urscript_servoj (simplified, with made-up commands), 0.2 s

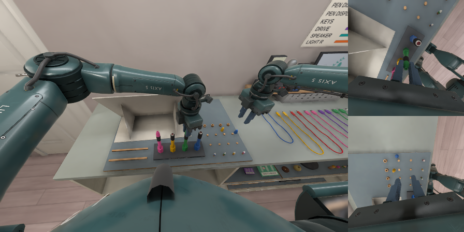R joints 114 64 -122 105 -83 78 -65, 437 -343 183, 0 0 -100, -98 -20 0, 28. L joints 97 0 -102 89 -83 78 -168, 395 -82 169, 0 0 -100, -97 -26 0, 15. Torso joints 407. Base. Head -4 46. Camera 110 -7 557, 70 -5 -71, -8 -100 0
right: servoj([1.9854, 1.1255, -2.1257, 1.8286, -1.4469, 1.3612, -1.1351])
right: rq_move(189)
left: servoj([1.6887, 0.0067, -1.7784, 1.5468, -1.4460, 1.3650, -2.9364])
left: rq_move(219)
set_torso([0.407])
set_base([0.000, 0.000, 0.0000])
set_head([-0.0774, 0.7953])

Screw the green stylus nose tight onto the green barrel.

left: servoj([1.6904, 0.0048, -1.7831, 1.5459, -1.4442, 1.3607, -2.7794])
left: rq_move(236)
set_base([0.000, 0.000, 0.0001])
set_head([-0.0753, 0.7953])
